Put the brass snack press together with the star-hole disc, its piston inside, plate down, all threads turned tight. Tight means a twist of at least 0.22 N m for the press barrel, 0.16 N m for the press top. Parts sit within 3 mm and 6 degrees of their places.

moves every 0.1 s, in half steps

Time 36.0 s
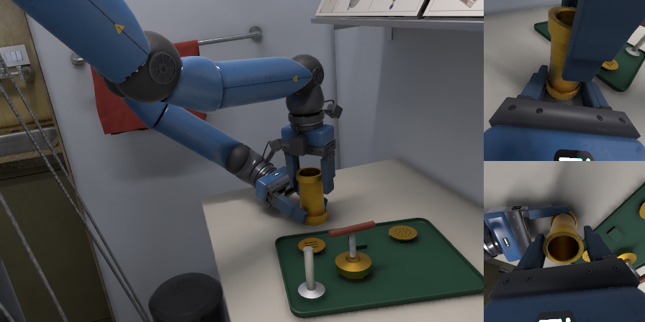C521 R523597449500600500581500442068e463520398 L524610447565534432428500431059e433531476

R500500500499408498500
R500500500500392500500
R500500500500390500500
R500500500500390500500
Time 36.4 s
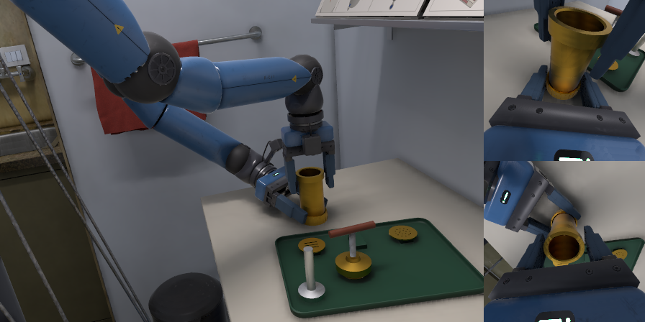C521 R523597449501600500598499520068e463520398 L524610447565534432428500431059e433531476

R500500500500390500500
R500500500500390500500
R500500500500390500500
R500500500500390500500
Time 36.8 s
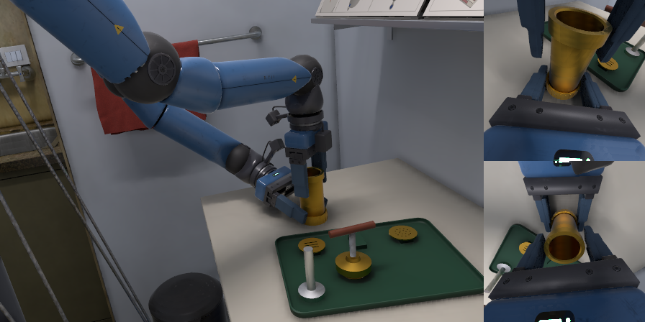C521 R523597449500600500551499586068e463520398 L524610447565534432428500431059e433531476

R500500500500398500500
R500500500500436500500
hold
hold
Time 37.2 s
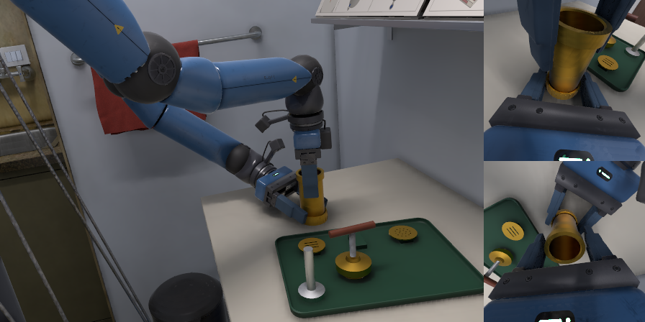C521 R523597449500600501514499599068e463520398 L524610447565534432428500431059e433531476

R500498500500500500479
hold
R500500500
hold
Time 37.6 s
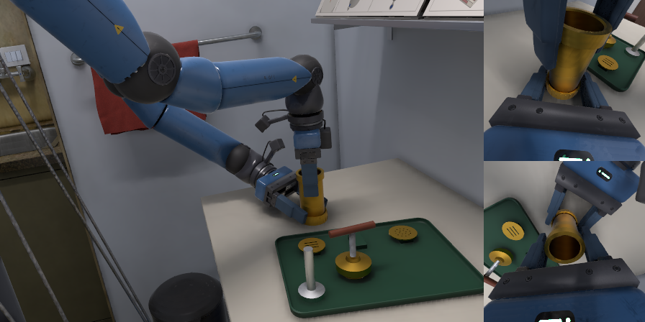C521 R523597449500600501514499599057e463520398 L524610447565534432428500431059e433531476

hold
hold
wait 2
R502500499500532500500
R502500499500564500500
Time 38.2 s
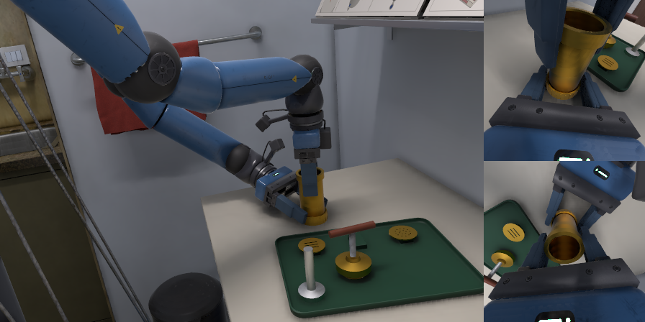C521 R523597449500600501524499597056e463520398 L524610447565534432428500431059e433531476

R502500499500574500500
R502500499500574500500
R502500499500574500500
R500500500500572500500
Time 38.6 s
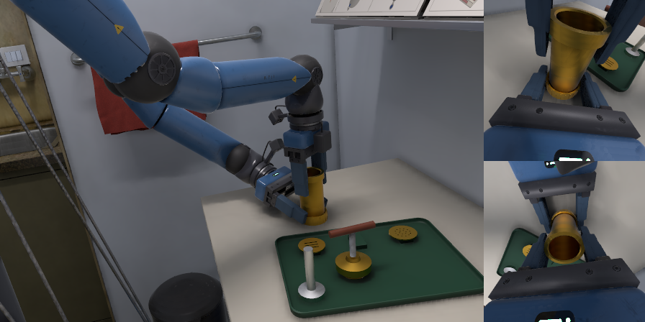C521 R523597449500600500572499569056e463520398 L524610447565534432428500431059e433531476

R500500500500566500500
R500500500500556500500
R502500499500544500500
R502500499500534500500
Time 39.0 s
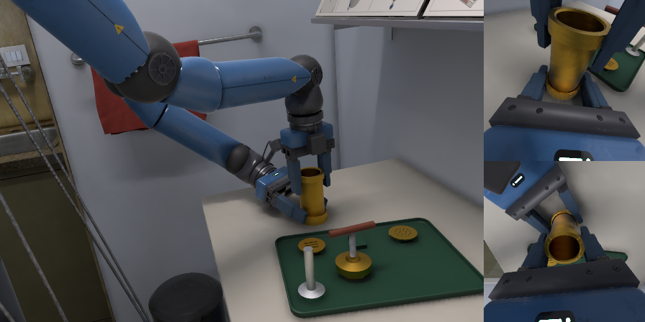C521 R523597449501600500594499533056e463520399 L524610447565534432428500431059e433531476

R502500499500526500500
R502500499500520500500
R502500499500518500500
R500500500500518500500
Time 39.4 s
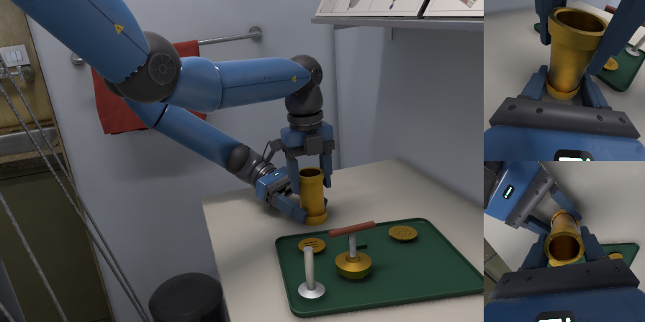C521 R523597449501600500599499516056e463520399 L524610447565534432428500431059e433531476

R500500500500518500500
R500500500501520502500
R502500499500522500500
R502500499500522500500
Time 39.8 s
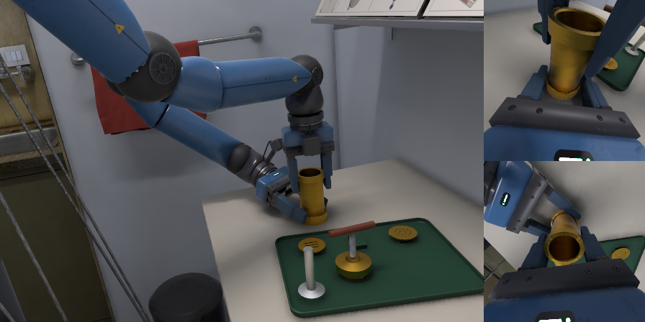C521 R523597449500600500600500504057e463520399 L524610447564534431427500432059e434531476

R500500500500516500500
R500500500500498500500 L500498500500500500500
hold
hold
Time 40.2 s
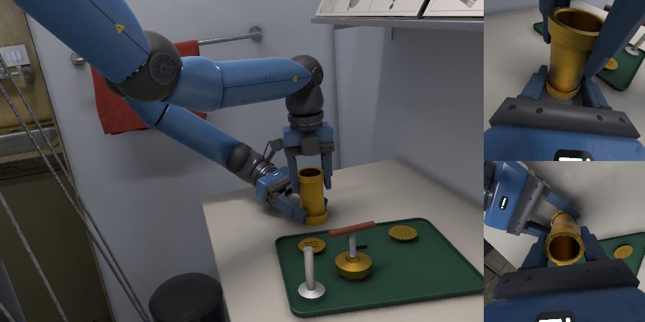C521 R523597449500600500600500501057e463520399 L524610447565534432427500431059e433531476

hold
hold
R500500500500498500514
hold
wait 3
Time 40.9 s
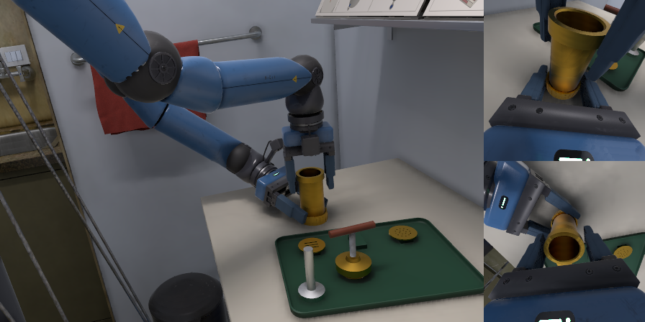C521 R523597449500600500600500501071e463520399 L524610447564534431427500432059e433531476

hold
R499496498
R499470498500496500500
R498442497500490500494
